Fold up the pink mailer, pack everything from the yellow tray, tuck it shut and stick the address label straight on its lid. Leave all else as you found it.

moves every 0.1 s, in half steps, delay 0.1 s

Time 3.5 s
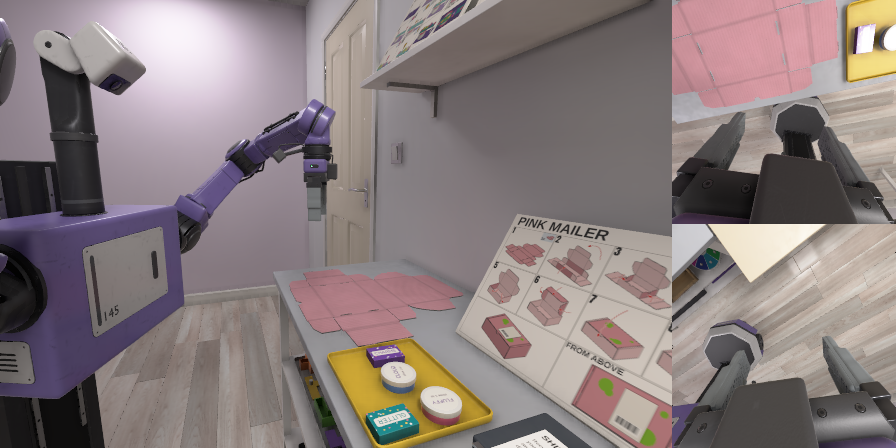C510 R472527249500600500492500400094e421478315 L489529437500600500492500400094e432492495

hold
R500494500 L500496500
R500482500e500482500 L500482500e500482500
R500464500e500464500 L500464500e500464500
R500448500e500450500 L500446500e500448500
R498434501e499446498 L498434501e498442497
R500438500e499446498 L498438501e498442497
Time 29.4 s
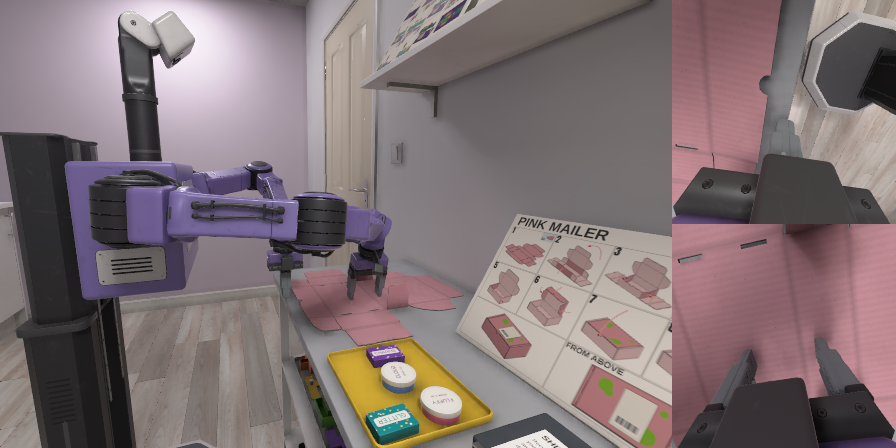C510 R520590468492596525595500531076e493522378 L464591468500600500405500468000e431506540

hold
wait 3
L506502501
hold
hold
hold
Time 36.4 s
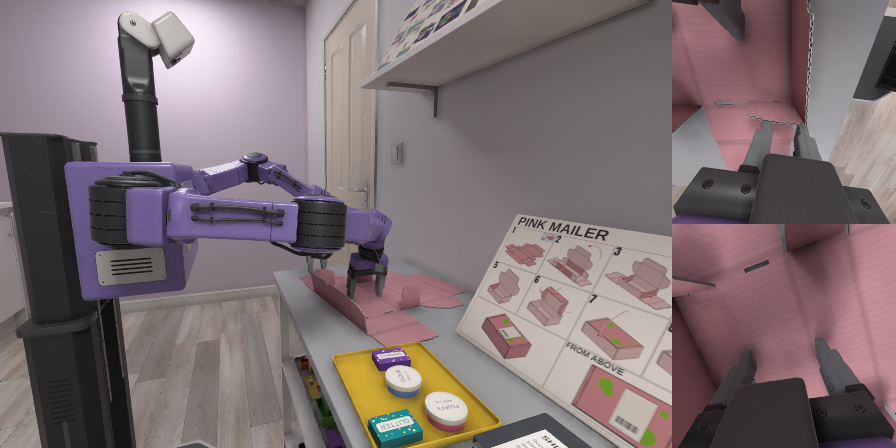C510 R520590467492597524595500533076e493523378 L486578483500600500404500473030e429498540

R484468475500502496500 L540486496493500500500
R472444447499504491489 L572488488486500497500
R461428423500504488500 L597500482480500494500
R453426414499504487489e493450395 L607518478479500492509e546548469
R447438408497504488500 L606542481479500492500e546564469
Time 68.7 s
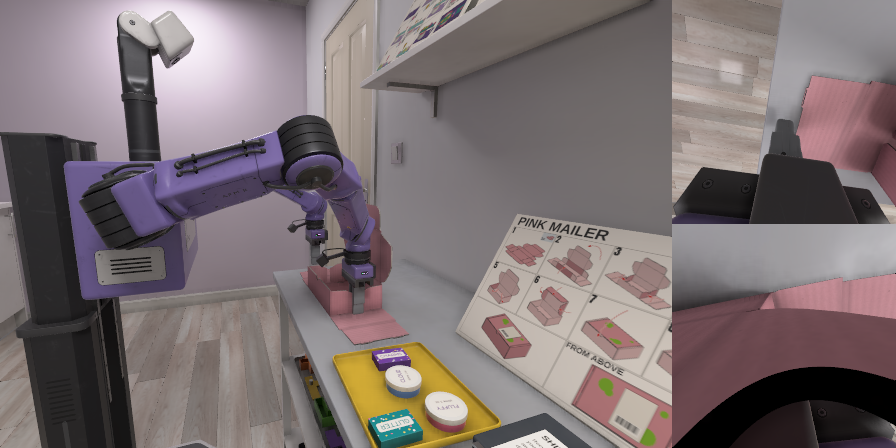C510 R513591443500600500533500405007e490495373 L481587535501600500533500405000e407499554

hold
hold
L504522495
L505540490
L507540481e518512496
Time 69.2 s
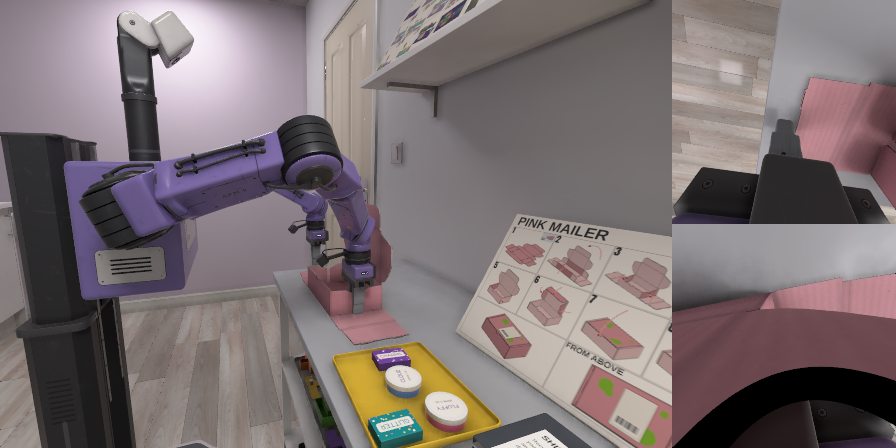C510 R513591443500600500533500405007e490495373 L482588535501600500533500405000e407499554

L510524475e520512494
L512508474
L511504479
L510502482
L510496482498500501500
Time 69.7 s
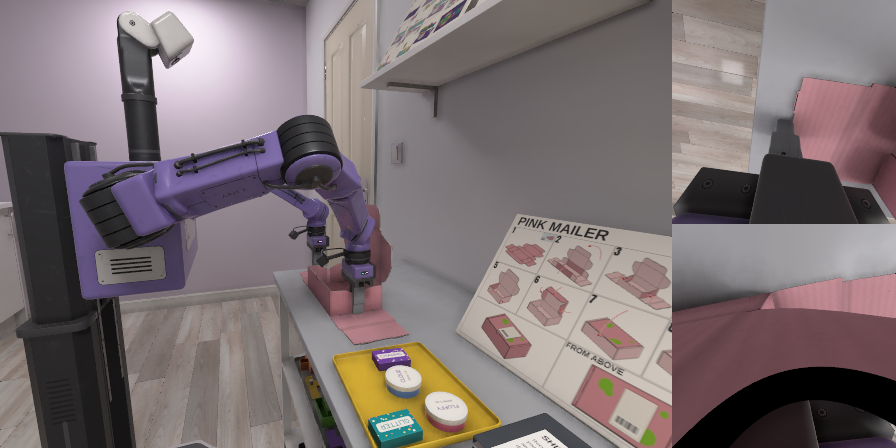C510 R513591443500600500533500405007e491496373 L482592532500600501533501405000e411501553

L511484479501500502500
R501520502 L511470479508500505500
L511462476519500507500
L512460474531500511500
L512462474536500513500
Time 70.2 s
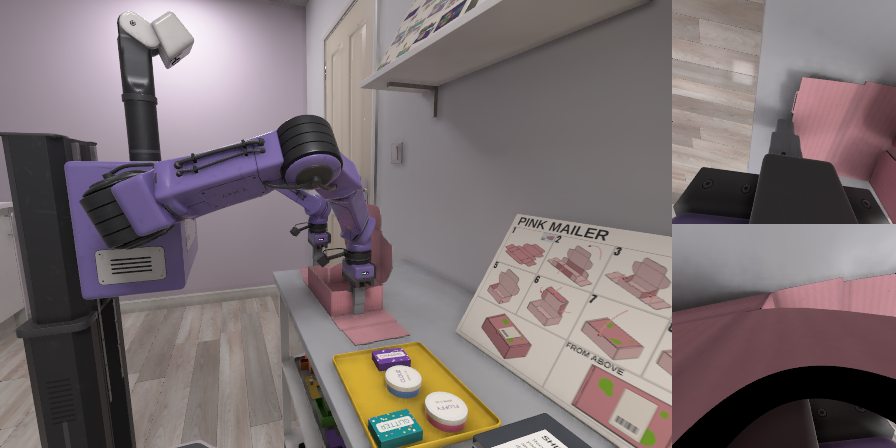C510 R514591442501600500533500405007e490495373 L483587531496599511533511406000e414497550

L512464471539500513500e562456440
L513468468538500512500e561464436
L513472468532502510500
L508480483508502502500
L500490504481502493500
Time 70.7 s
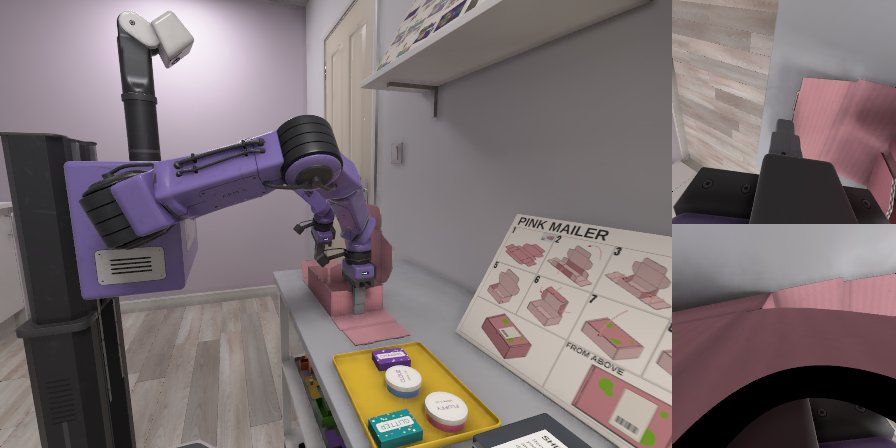C510 R514591442501600500533500405007e490495373 L484579527487592537530539413000e426487537

L491514531461500487500
R499520503 L484536550454500484500
L485564547453500485500e420570579
L491580531455500485500e433574563
L504566502464500487500e462560538
